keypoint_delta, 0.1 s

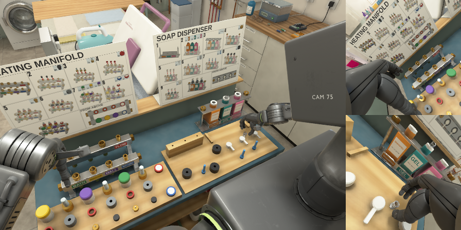R 345 745 680, 0 100 0, -45 0 89, 32, tips 13 17 105, 20 61 105, 5 62 105, -8 33 56, -18 33 50. L -259 462 298, 0 100 0, 45 0 -89, 81, tips 13 10 103, 18 -89 104, 3 -90 105, -11 -90 102, -24 -88 86. Base. Camera 794, 1 69 72, 100 -1 0

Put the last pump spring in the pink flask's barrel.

R499504501497499506504499492t499507500i500495500m501495500r500501499l501500499 L499500501501501499501501499 B500500500
